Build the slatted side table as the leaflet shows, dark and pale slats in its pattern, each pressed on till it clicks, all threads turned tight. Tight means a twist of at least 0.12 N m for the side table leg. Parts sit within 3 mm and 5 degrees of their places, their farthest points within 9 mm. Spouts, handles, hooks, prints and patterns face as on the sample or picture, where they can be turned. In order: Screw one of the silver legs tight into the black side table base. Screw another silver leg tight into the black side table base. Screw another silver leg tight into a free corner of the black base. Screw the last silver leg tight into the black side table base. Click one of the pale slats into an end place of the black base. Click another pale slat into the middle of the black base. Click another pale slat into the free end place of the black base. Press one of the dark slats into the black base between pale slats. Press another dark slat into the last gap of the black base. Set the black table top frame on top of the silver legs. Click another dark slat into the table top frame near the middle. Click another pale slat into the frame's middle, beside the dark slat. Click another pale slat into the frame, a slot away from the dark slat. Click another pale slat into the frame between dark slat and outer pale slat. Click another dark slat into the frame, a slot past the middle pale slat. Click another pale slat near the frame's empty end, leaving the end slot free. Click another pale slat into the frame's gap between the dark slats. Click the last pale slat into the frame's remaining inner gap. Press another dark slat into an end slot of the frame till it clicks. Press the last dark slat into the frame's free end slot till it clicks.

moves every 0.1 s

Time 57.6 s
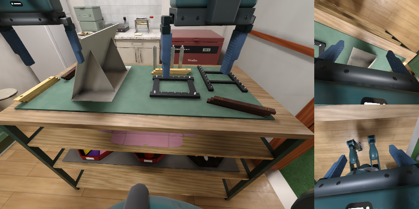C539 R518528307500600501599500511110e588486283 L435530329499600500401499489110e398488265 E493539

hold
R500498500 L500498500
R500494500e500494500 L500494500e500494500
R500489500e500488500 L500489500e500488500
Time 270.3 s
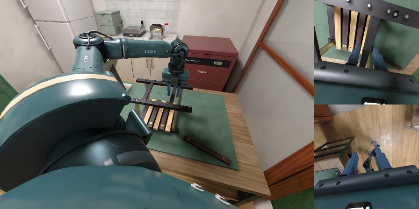C543 R626565194500600500474500403045e587522130 L519597370498600501597502475032e447536353 E557543

L500488500500500500514
L502476499500502500500
L513475494500511500500
L526484487500522500500
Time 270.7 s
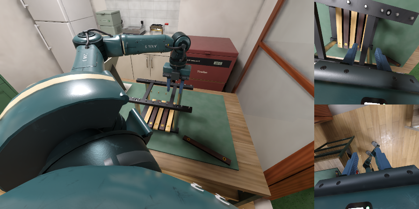C543 R626565194500600500474500403045e587522130 L521590369499600501595501468046e449534354 E557543

L540498479500534500500
L547511472500543500500
L546523467500546500500e545496507
L541530465499545500500e544497504
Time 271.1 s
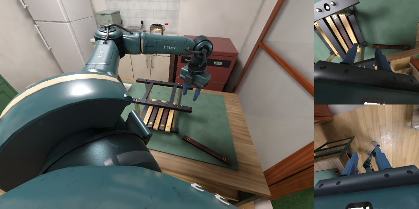C543 R626565194500600500474500403045e587522130 L539593358499600501563502422046e465532357 E557543

L535534462499544500500e541503502
L531536459500544499500e538507500
L527535455500544499500e538510498
L523535453500543500500
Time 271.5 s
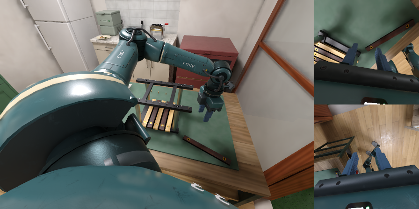C543 R626565194500600500474500403045e587522130 L552608341499600501503501400046e482534357 E557543

L518534452499541500500
L514532453499539499500
L509525461499532499500
L505517471500522500500
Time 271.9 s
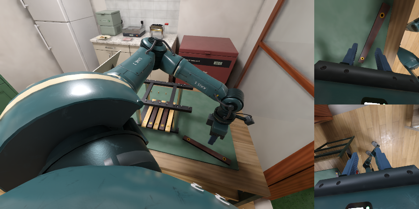C543 R626565194500600500474500403045e587522130 L558620323499600500454500411046e496540354 E557543

L502509484500511500500
hold
hold
L500500501500500500500
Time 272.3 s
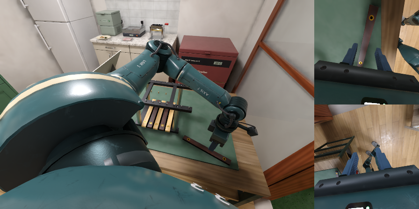C543 R626565194500600500474500403045e587522130 L559624318499600501441500419046e499541353 E557543

hold
L500501500500500500488
L500509501
L501519501500500499500e505505498
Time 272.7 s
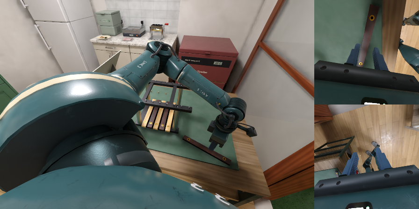C543 R626565194500600500474500403045e587522130 L559626318499600501441500419034e499542353 E557543

L501528501e506511497
L501530501e505515497
L500527500e505513497
L500521500
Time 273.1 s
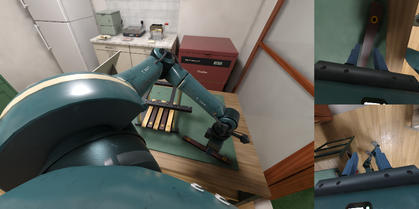C543 R626565194500600500474500403045e587522130 L559637318500600500441500419034e502547351 E557543

L501511500
hold
hold
hold
L500499501500500500466
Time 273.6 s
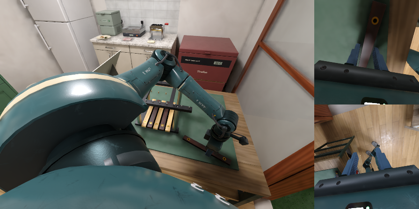C543 R626565194500600500474500403045e587522130 L559639318500600500441500419034e502548351 E557543

hold
L500500500
hold
hold
hold
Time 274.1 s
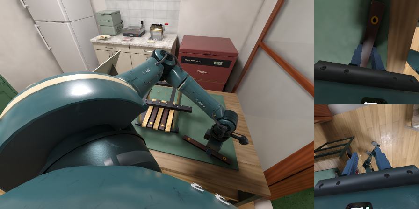C543 R626565194500600500474500403045e587522130 L559639318500600501441500419023e502548351 E557543

L501484499500499500500
L501467499500497500500
L501452502500490500500
L498446506500484500500
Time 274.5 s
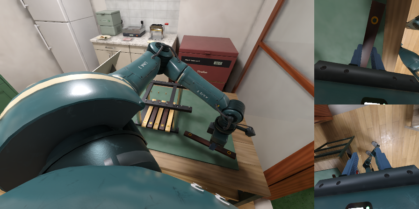C543 R626565194500600500474500403045e587522130 L560627318500600501446501416023e500543353 E557543

L492442513500480500500
L486442519500479500500
L482442522500479501500e468474506
L481443524500478501500e467475504
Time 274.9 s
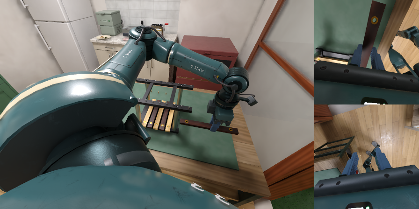C543 R626565194500600500474500403045e587522130 L554600327500600501478501403023e488532356 E557543

L478448528500474500500
L474457532500470500500
L471472537500467501500
L469487540500464501500
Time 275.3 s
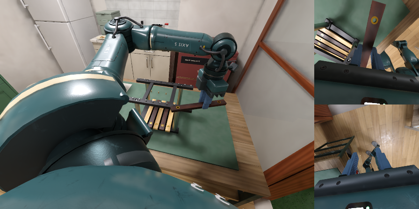C543 R626565194500600500474500403045e587522130 L543584341500600501523501403023e472527357 E557543

L468497541500463500500
L468500541500463500500
L468500542500463501500
L469500541500463501500
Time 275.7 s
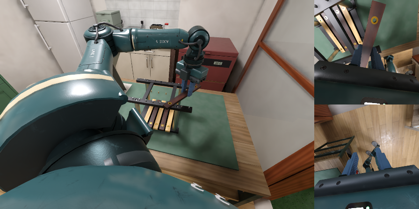C543 R626565194500600500474500403045e587522130 L529584359499600500570501429023e456531356 E557543

L469500541500463500500
L470500539500464500500
L475500532500471500500
L482500523501479501500
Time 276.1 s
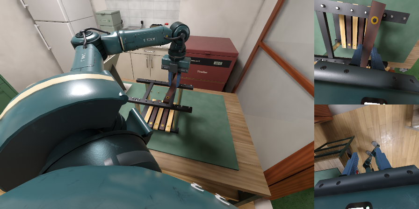C543 R626565194500600500474500403045e587522130 L518584374499600500595500469023e447535353 E557543

L491500512501489501500
hold
L500500500500500500500
hold
L500501500
L500510500
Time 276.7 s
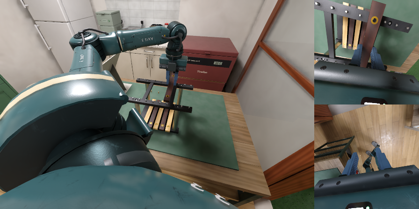C543 R626565194500600500474500403045e587522130 L516584375499600501597501475023e446535353 E557543

L500519500
L501519500
L501513501
L500510500
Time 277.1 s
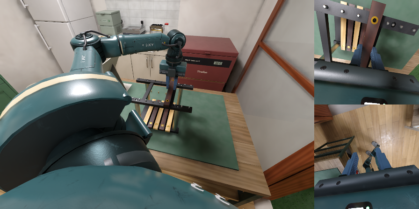C543 R626565194500600500474500403045e587522130 L516591376499600500597501474023e446536353 E557543

L500509500
L500506500
hold
hold
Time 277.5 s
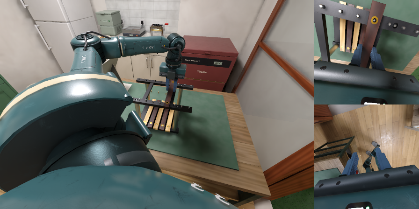C543 R626565194500600500474500403045e587522130 L516593376499600501597501474023e445536353 E557543

L500502500
L500504500
L500507500
L500509500
L500511500
L500512500
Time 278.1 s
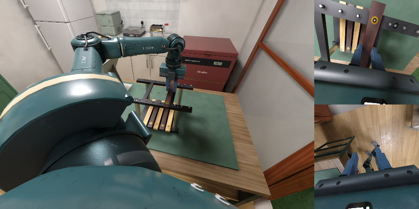C542 R626565194500600500474500403045e587522131 L517594376499600501597501474023e446537354 E557543

L500513500
hold
hold
L500507500499500500510
L500502500499500500508
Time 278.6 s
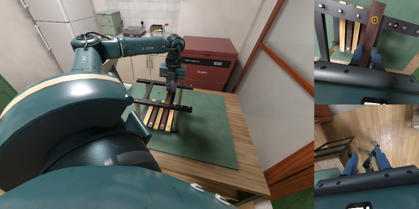C542 R626565194500600500474500403045e587522131 L516594376499600501597501474028e446537353 E557543

L501497501
L500495499
hold
hold
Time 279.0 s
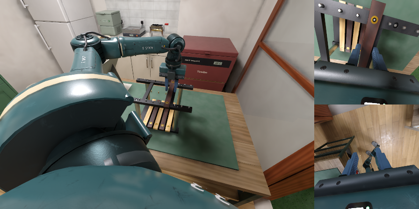C543 R626565194500600500474500403045e587522130 L516594376499600501597501474031e445537353 E557543

hold
hold
hold
L499487501500501500515
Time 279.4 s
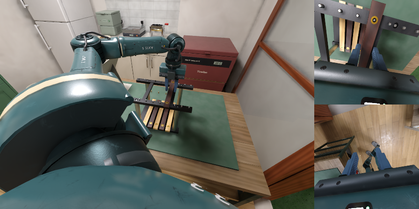C543 R626565194500600500474500403045e587522130 L516593375499600501597501474031e445537353 E557543

L495475503
L481471509500502500500
L465475516500504501500
L454481521500505500500
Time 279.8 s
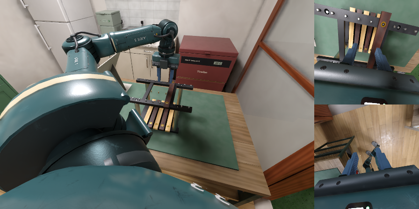C543 R626565194500600500474500403045e587522130 L506582380499600501595501470046e440537351 E557543

L448485524500506500500
L446487525500506500500
L447488525500506501500
L447488525500506501500
